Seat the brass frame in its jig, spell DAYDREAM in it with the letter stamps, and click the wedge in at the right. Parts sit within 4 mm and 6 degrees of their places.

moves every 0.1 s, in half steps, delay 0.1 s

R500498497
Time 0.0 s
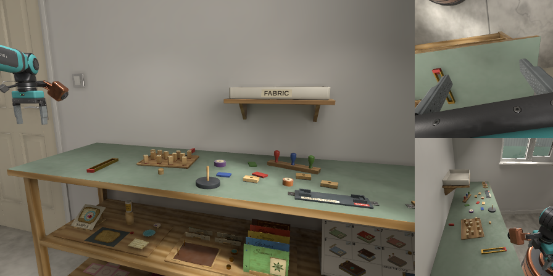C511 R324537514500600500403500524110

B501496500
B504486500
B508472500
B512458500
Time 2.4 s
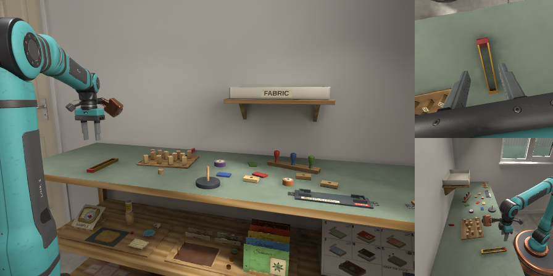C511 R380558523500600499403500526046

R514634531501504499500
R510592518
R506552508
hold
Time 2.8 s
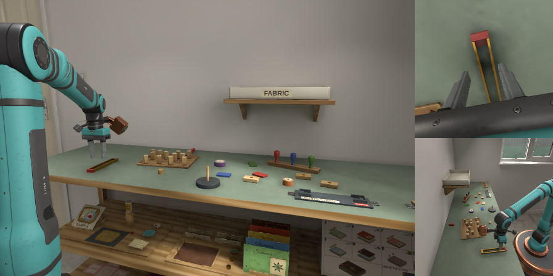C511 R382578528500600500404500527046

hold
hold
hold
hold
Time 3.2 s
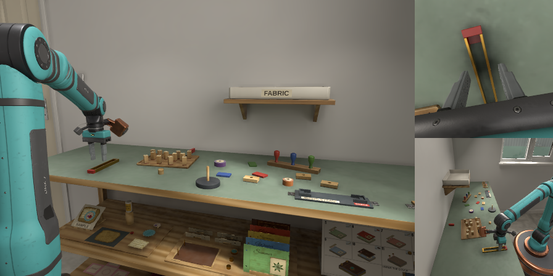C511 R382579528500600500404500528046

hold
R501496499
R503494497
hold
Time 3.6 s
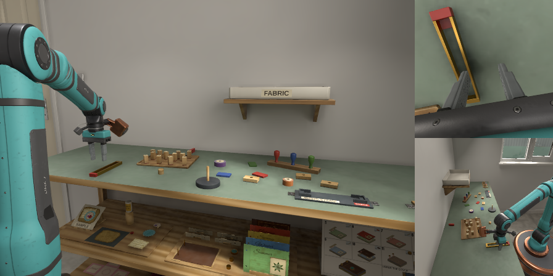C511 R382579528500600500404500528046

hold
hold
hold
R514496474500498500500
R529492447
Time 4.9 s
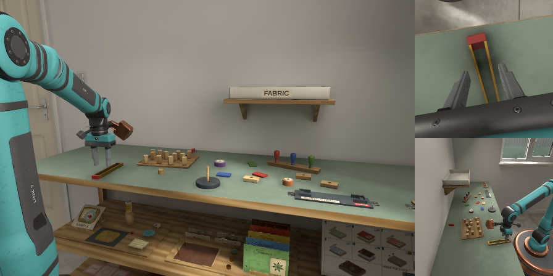C511 R393580507500600500403500523046

hold
hold
R501520499
R503540500
R501552501
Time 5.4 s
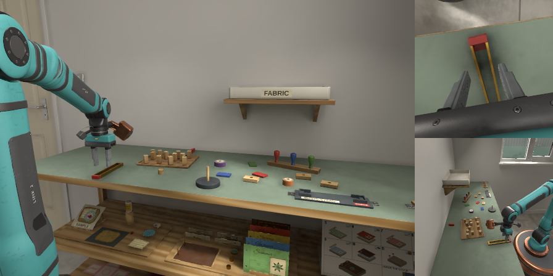C511 R394580507500600500403500523046

R501548501
R499532499
R500518497
hold
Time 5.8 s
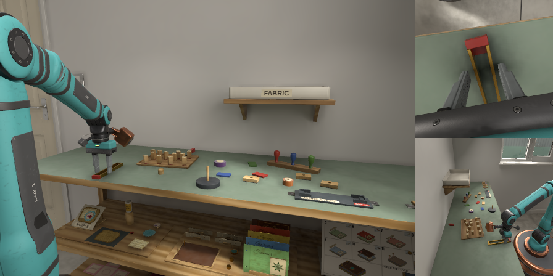C511 R394587507500600500403500523046

hold
hold
hold
R500498500500500500460
R500498500500500500460
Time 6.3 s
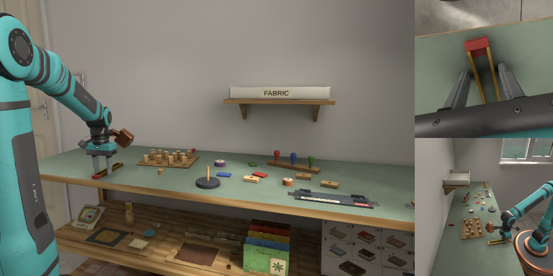C511 R394588507500600500403500523046

R500498500500500500460
hold
R511488494500498500500
R532472487500494500500
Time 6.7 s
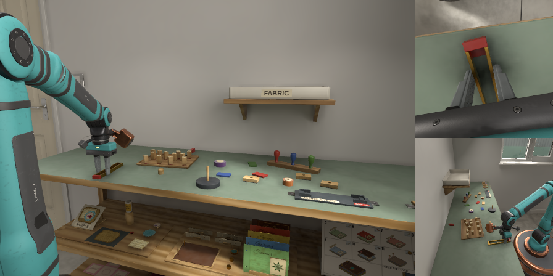C511 R394588507500600500403500523031

R564456478501488499500
R599444468501482499500
R623442461503476497500
R640446455503472497500
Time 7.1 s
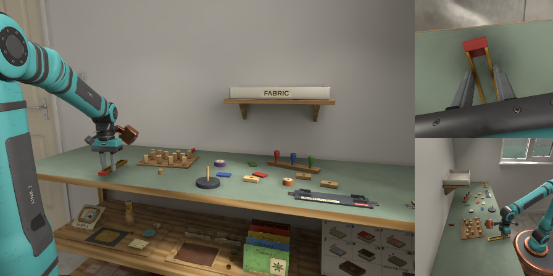C511 R403583505500600500401500517031

R648450452503470497500
R652454451503470497500
R655458451501470496500
R655462451501470496500
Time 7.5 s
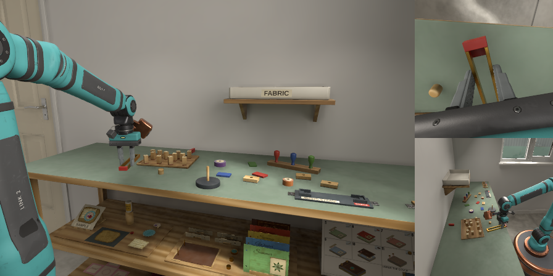C511 R424576498500600501400500502031

R655462451501470496500
R655464451501470496500
R655466451501470496500
R657468450501470496500
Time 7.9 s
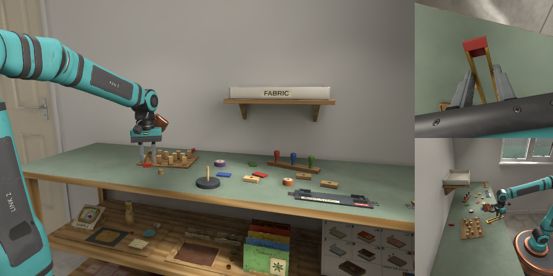C511 R447571491501600502401502487031

R657470450501470496500
R657470450501470496500
R657474450500470497500
R657476450500470497500
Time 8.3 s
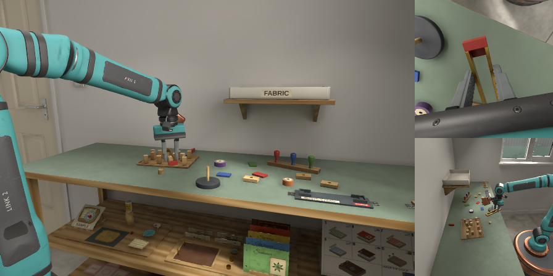C511 R470567484502600503404503472031

R657480450500468497500
R657482450500468497500
R658486448500468497500
R658488448497470497500
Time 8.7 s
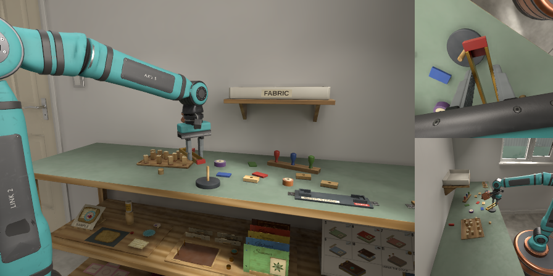C511 R493564477502600504410504457031

R659492450497470497500
R657496450497470497500
R658498451499470499500
R657502450499470499500
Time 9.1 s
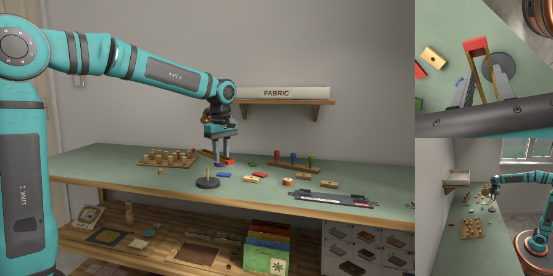C511 R516563469502600503418504443031

R658504448499470499500
R658506448499468499500
R657508450499468499500
R657510450497468500500
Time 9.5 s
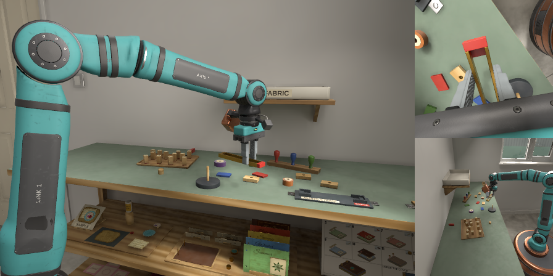C511 R539564462502600503428504431031

R657514450497470500500
R657516450497470500500
R654518450497470500500
R654518450497470500500
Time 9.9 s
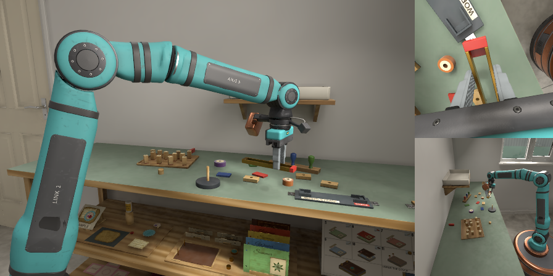C511 R562567454501600502440503420031

R654520450497470500500
R654524450497470500500
R651530450497470500500
R647538451497470500500
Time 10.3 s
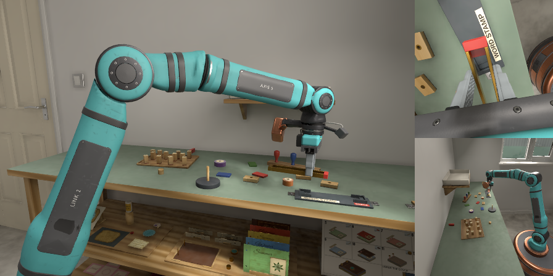C511 R585570447501600501453501412031

R631548458499474501500
R604560465500480500500
R572556476500486500500
R540538486
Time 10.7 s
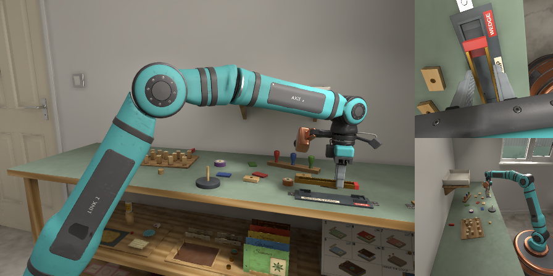C511 R605578441500600500465500406031

hold
hold
hold
hold
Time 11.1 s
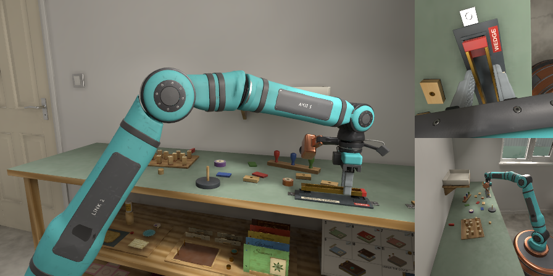C511 R608582440500600500467500406031

hold
hold
hold
R494494500
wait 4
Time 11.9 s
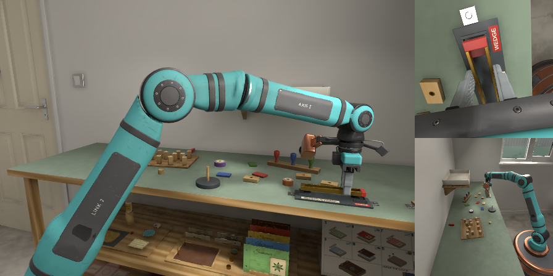C511 R608582440500600500467500406031

R499502501501500504500
R499506504501500507500
R499512504
R499514501
R500510500
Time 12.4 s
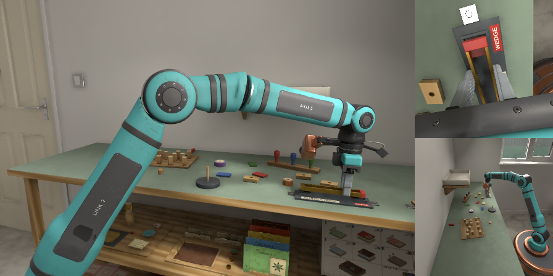C511 R608583440498600501467500406031

R500504497
R501502499
R500502497500500497500
R499502499
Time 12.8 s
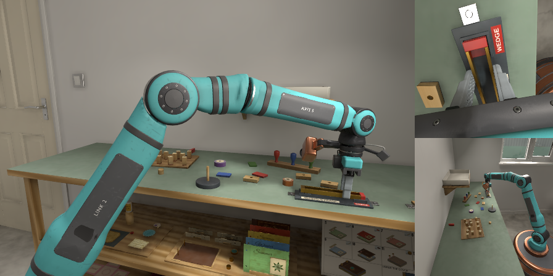C511 R608585440497600501467500406031

R497502497499500496500
hold
hold
R497498500
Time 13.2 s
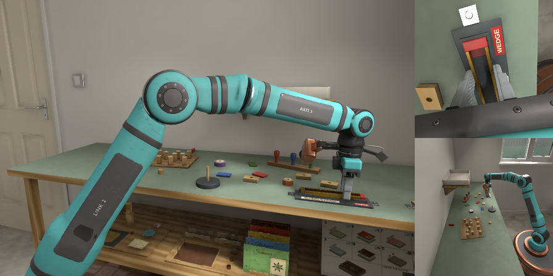C511 R608586440499600500467500406031

hold
hold
R497498500501500499510
R499498499501500499507
R499498499
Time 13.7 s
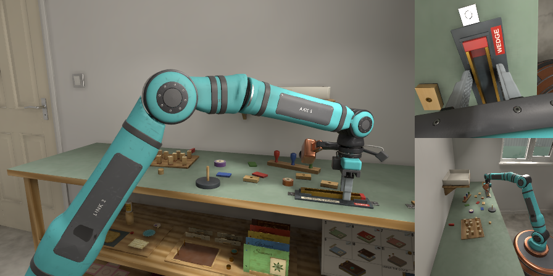C511 R608586440500600500467500406041

R499496499500500500500
R494478500
R489446506
R465418519500504500500
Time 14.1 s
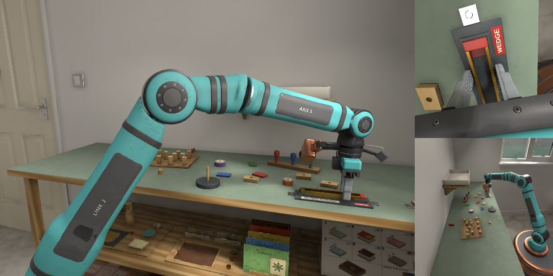C511 R608585440500600500467500406038

R430406540501506499500
R394420561501510499500
R370440577501512499500
R356460586503514500500
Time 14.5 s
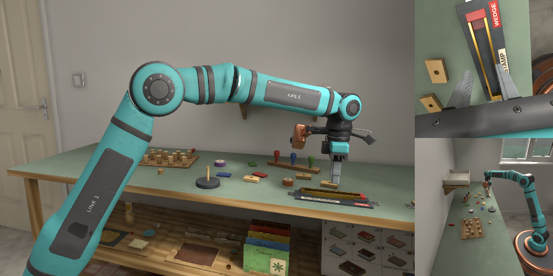C511 R599573446500600501464501407038

R351474589503516500500
R346482590504516499500
R345486591504516499500
R344490593503516500500
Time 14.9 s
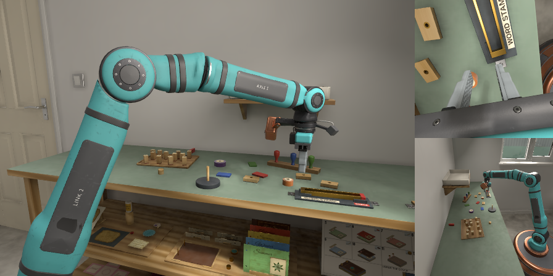C511 R577569460501600501457502410038

R346492593503516500500
R346492593503516500500
R346492593503516500500
R345492591503518500500
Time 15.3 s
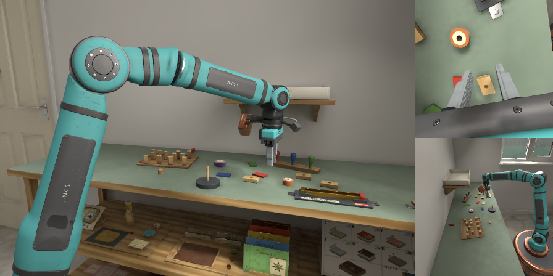C511 R555569474502600502450503414038

R346492593501518501500
R346494593501518501500
R346494596501518501500
R345494594501520501500
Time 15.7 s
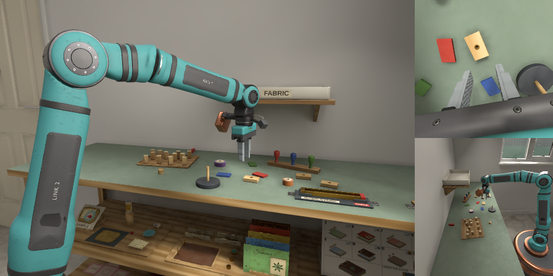C511 R533568488502600502442503419038

R346494596501520501500
R346494596501522501500
R346496596500522503500
R346496596500522503500
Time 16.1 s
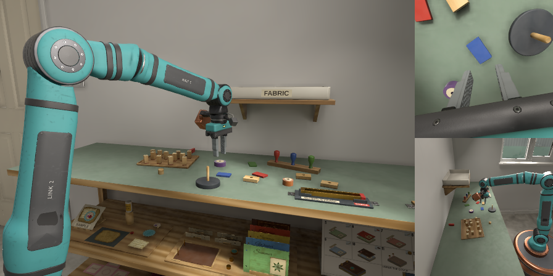C511 R510568503502600502434503425038

R348496597500522503500
R348496597500522503500
R348498597500524503500
R348502597500524503500
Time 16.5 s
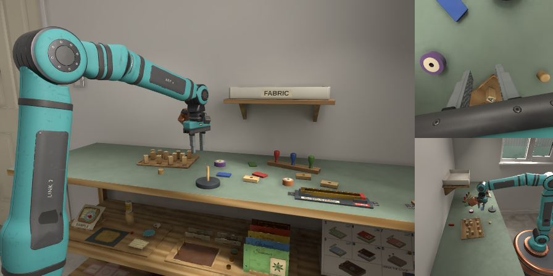C511 R488567517502600501425502433038

R348506597500524503500
R359518591500522503500
R376532580499520501500
R408538559499514501500
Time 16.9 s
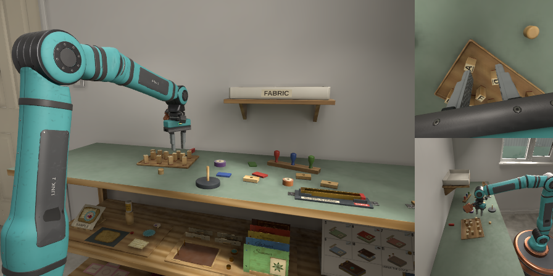C511 R467569531501600500418501443038

R442530536
R472516517500504503500
hold
hold
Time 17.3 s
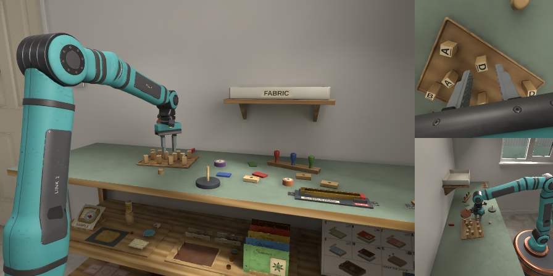C511 R458574537501600499415500447038

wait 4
R501498499
hold
hold
R503518500501500499492
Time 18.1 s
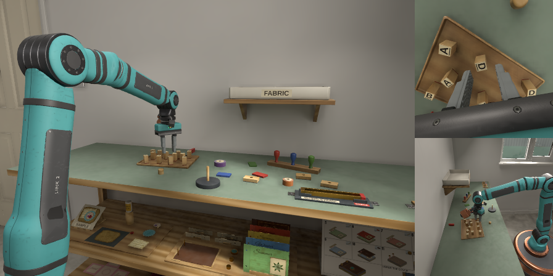C511 R458574537500600500415500447038

R503536503
R504548504
R503548503500498500500
R500534500
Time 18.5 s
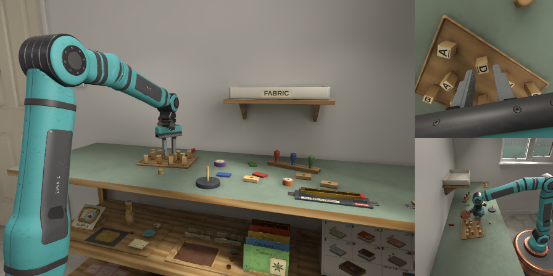C511 R458578538500600500415500447030

hold
R499506499500500500500
hold
hold
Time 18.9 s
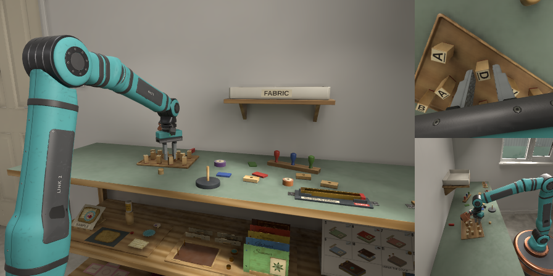C511 R458582538500600500415500447030

hold
R500498497500500500470
hold
hold
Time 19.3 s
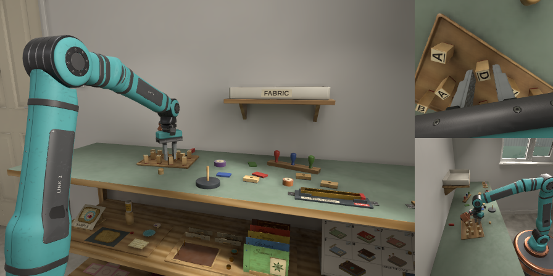C511 R458582538500600500415500447027

hold
R499492499
R500460497
R504426493501504499500
R527402470503518497500
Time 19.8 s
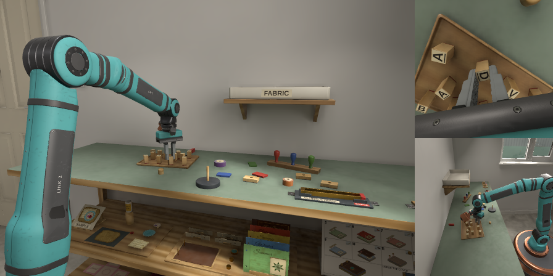C511 R459582538500600500415500447019

R555402442504534496500
R586432410506552494500
R610464389507566493500
R621494378507572493500
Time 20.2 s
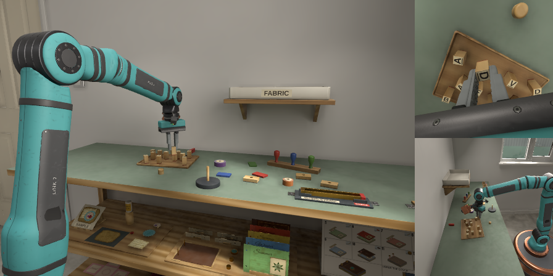C511 R464568532501600501409502458019

R628508373507576493500
R634512376507576493500
R638512378507576493500
R644506383506576494500
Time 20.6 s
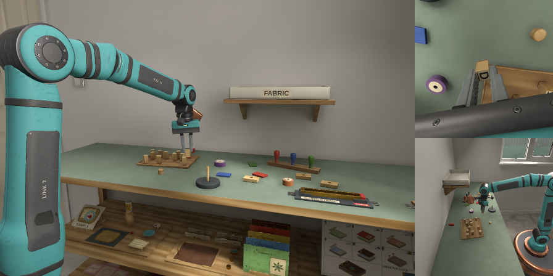C511 R483568514505600504400505495019

R646502386506576497500
R649496392503576500500
R651494396503578503500
R655490400503578503500
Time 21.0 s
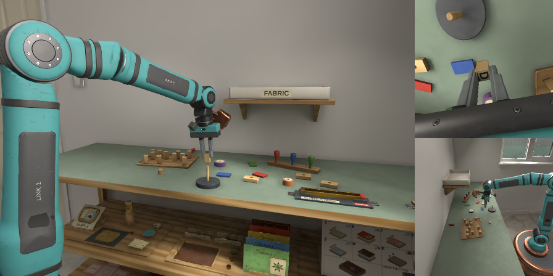C511 R504569497508600505406506533019

R656488401501580504500
R656484404501580504500
R658484406501582504500
R658482409501582504500
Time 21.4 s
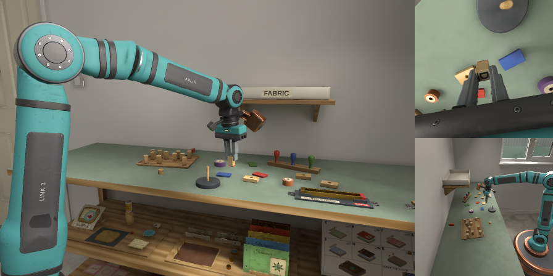C511 R527568483507600504426503568019

R658482409500584506500
R658482409500584506500
R658482409500584506500
R659484407500584506500
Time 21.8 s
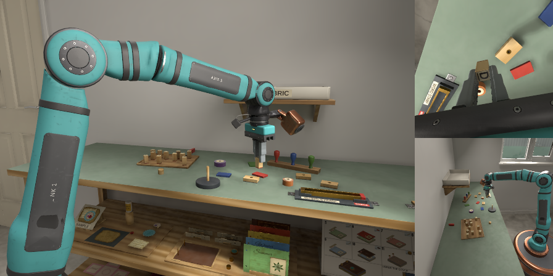C511 R550565470505600502461500592019

R658488409500586506500
R654506410499586507500
R638528417497584506500
R593562440499564504500
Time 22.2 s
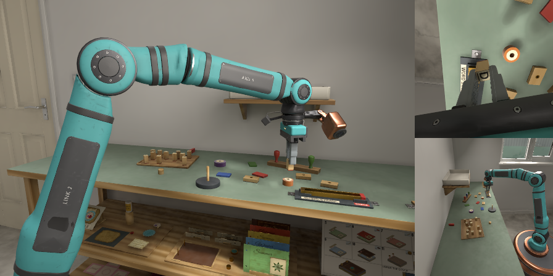C511 R573563456502600501504499600019

R542584466499542501500
R507572487
R494546497
hold
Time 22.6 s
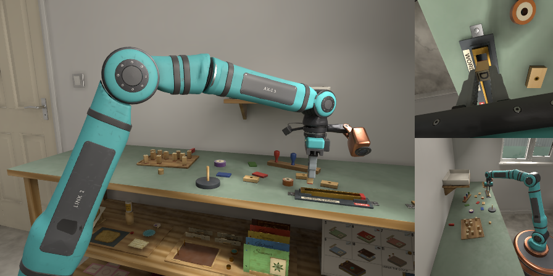C511 R584574449500600500531500595019

R496504499500502500500
hold
hold
hold
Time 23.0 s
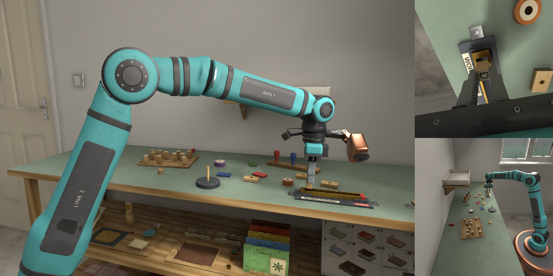C511 R584576449500600500533500594019

R499498499
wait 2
R497502497
R497506497
R496510499
R496514499
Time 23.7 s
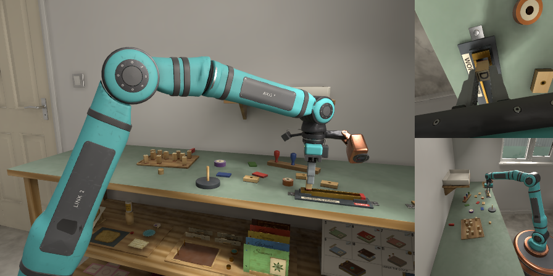C511 R583577449500600500533500594019

R496516499
R496518499
R497520500
R497516500
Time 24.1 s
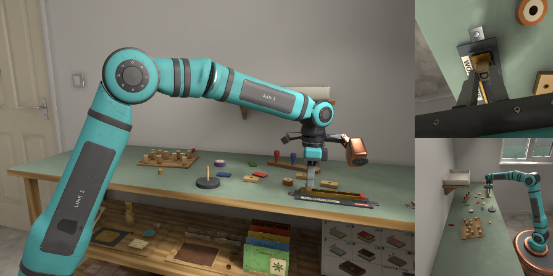C511 R583580449500600500533500594019

R497512500
hold
hold
hold
R499498499500500500511
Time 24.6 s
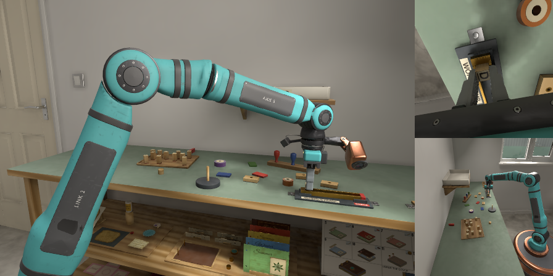C511 R583582449500600500533500594019

hold
hold
hold
R494478500
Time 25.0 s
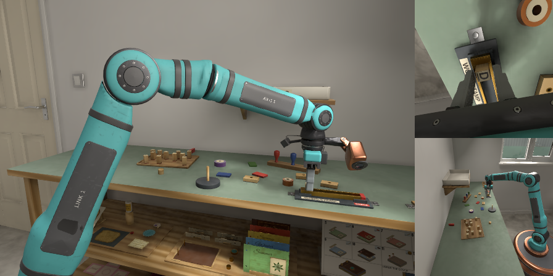C511 R583582449500600500533500594030

R489448506500502500500
R466424523500510500500
R431418550500520500500
R400432576500530500500
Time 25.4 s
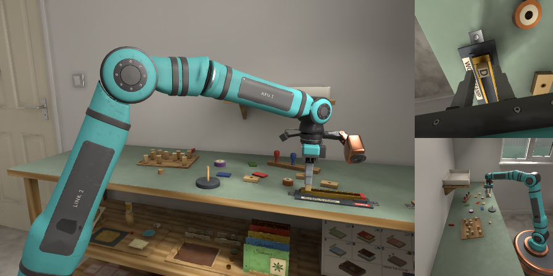C511 R581576450500600500535500594030

R376452594500538500500
R366468601500542500500
R362480606500544500500
R361486607500544500500
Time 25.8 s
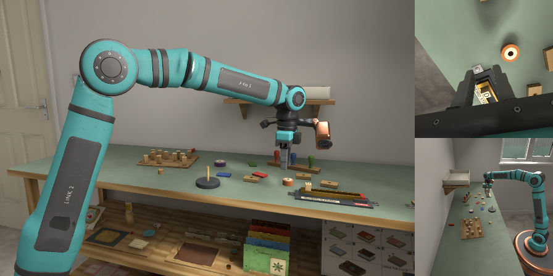C511 R564569464500600500552500586030

R359490608501544501500
R358494607501542501500
R358494607501542501500
R358494607501542501500
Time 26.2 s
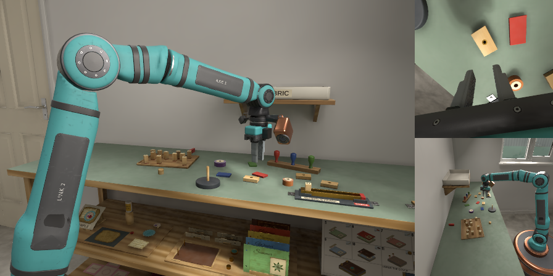C511 R544567480500600500570500572030

R358494607501544501500
R359496608501544501500
R359496608501544501500
R358498607501544501500
